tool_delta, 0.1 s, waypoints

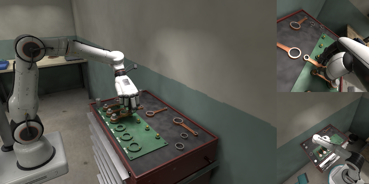R -46 490 848, 0 100 4, 46 3 -89, 11, tips 21 49 176, 35 80 178, 10 82 178, -14 60 79, -31 59 72. Base. Camera 562, -1 41 91, 100 1 0

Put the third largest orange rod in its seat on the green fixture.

R456551505499498505489t504536484i495481492m498482491r500500500l501500500 B500500500
